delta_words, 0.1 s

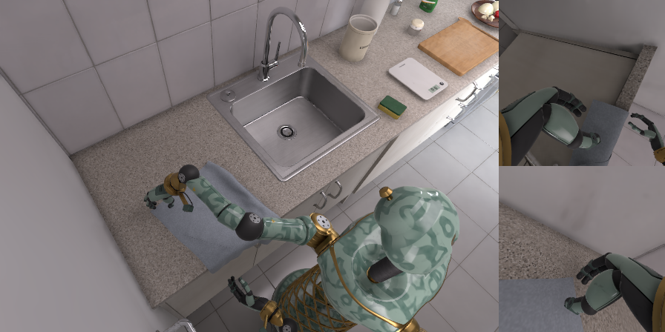R -227 910 399, -3 100 0, -100 -3 -3, 35, tips 13 15 104, 18 63 105, 4 63 105. L 13 1011 194, -53 -47 71, 55 -83 -14, 42, tips 13 -13 105, 17 -67 105, 4 -67 105. Camera 1867, 4 85 52, 100 -5 0

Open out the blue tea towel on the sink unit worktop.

R left 4 down 5 near 2 tipaway 0 open 1t500499500i500500500m500500500 L left 7 down 2 away 2 tipaway 7 ccw 1 tipright 6 close 1t500500500i500499500m500500500
